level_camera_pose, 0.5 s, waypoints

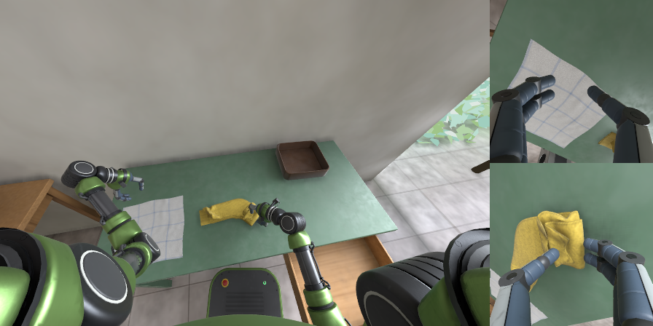R 54 776 286, -29 93 23, 73 37 -58, 34, tips 0 -26 146, 12 25 147, -12 25 147. L -521 696 368, 0 100 0, 71 0 70, 45, tips 0 32 145, 12 -30 146, -12 -31 146. Base. Head 0 52. Camera 1636, 0 79 62, 100 0 0
R514694321471593523573537442034t500500500i500500500m500500500 L370674342500600500571500570045t500500500i500500500m500500500 B500500500 E500500

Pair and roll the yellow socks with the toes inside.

R514699322471593523573537443016t500510500i500491500m500491500 Li500499500
